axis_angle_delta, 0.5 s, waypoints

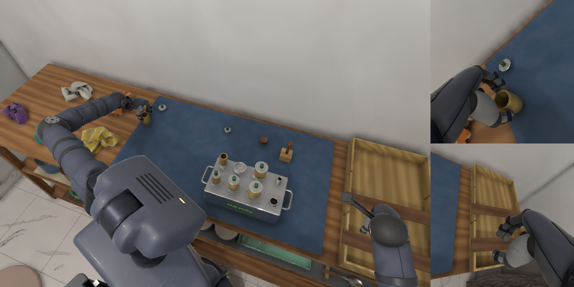R 511 -370 269, 0 0 -100, 99 -17 0, 25, tips 14 27 124, 24 67 125, 7 66 125, -10 41 66, -22 39 59. L 474 651 60, 0 0 -100, -97 -25 0, 35, tips 15 -20 125, 24 -71 126, 6 -71 125, -10 -40 66, -21 -39 60. Base. Camera 32 -200 1029, 45 39 -81, 65 -76 -1

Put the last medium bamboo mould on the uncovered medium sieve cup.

right position: 0.0 0.0 0.0; gripper: 2.5; thumb: 0.0 0.0 0.0; index: 0.0 0.0 0.0; ring: 0.0 0.0 0.0; little: 0.0 0.0 -0.1
left position: 0.0 0.0 -0.1; gripper: 1.8; thumb: 0.1 -1.5 -0.3; index: -0.1 0.6 -0.1; middle: 0.0 0.7 -0.2; ring: 0.0 0.0 -0.5; little: 0.0 0.0 -0.4
base: 0.0 0.0 0.0
